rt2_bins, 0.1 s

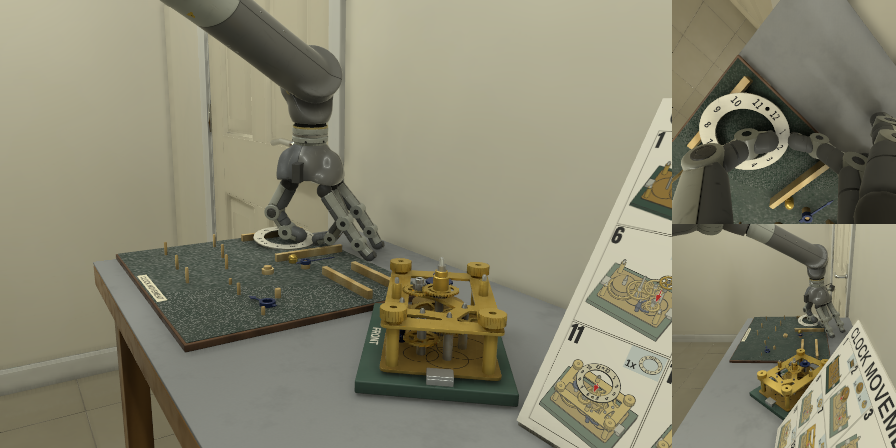R 669 432 15, 3 8 -100, 70 -71 -4, 10, tips 0 -19 157, 30 114 165, 0 15 160, -30 115 165. Base. Camera 267 -438 267, 45 86 -22, 89 -46 1

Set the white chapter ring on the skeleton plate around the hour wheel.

0 128 128 130 128 128 128 255 128 128 128 128 128 128 128 128 128 128 128 128 128 128 128
